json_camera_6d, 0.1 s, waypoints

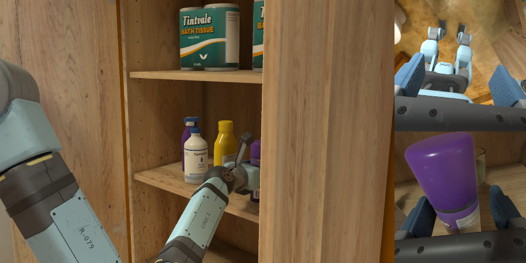R 172 104 1004, 70 -9 70, 71 13 -69, 79. L -550 -105 935, 1 98 19, 100 -1 0, 94. Camera 378, -1 -98 -19
{"right": {"position": [0.172, 0.104, 1.004], "rotation": [0.027, -0.988, -0.152, 0.709, 0.126, -0.694], "gripper": 0.079}, "left": {"position": [-0.550, -0.105, 0.935], "rotation": [-0.006, -0.189, 0.982, 1.000, -0.010, 0.004], "gripper": 0.094}}

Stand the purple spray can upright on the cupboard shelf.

{"right": {"position": [0.166, 0.105, 0.998], "rotation": [0.027, -0.988, -0.152, 0.709, 0.126, -0.694], "gripper": 0.079}, "left": {"position": [-0.550, -0.105, 0.935], "rotation": [-0.006, -0.189, 0.982, 1.000, -0.010, 0.004], "gripper": 0.094}}
